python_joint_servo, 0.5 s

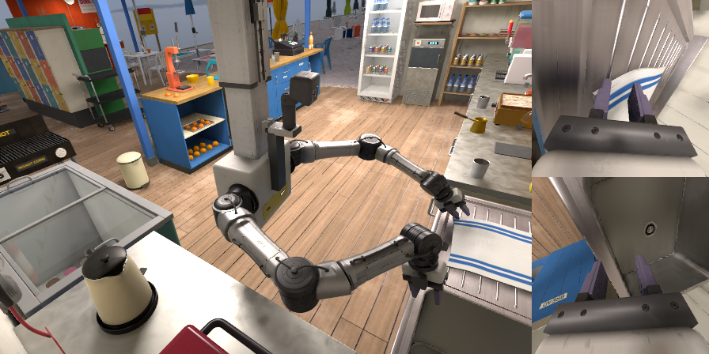R joints 92 31 -82 80 75 -90 -31, 662 -188 1005, 29 -6 -96, 94 -18 30, 45. L joints 88 42 -97 74 52 -52 -37, 753 344 926, 71 14 -69, 70 3 72, 29. Torso joints 244. Base. Camera 573 -807 1712, -46 71 -53, 86 51 -7
right.servo_j([1.608, 0.542, -1.433, 1.394, 1.316, -1.579, -0.547])
right.gripper.move(0.045)
left.servo_j([1.544, 0.731, -1.692, 1.284, 0.915, -0.903, -0.648])
left.gripper.move(0.029)
torso.move(0.244)
base.move(0.000, 0.000, 0.000)

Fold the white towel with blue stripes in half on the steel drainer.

right.servo_j([1.610, 0.544, -1.432, 1.397, 1.318, -1.581, -0.546])
left.servo_j([1.559, 0.616, -1.710, 1.349, 0.911, -0.973, -0.586])
left.gripper.move(0.030)
torso.move(0.242)
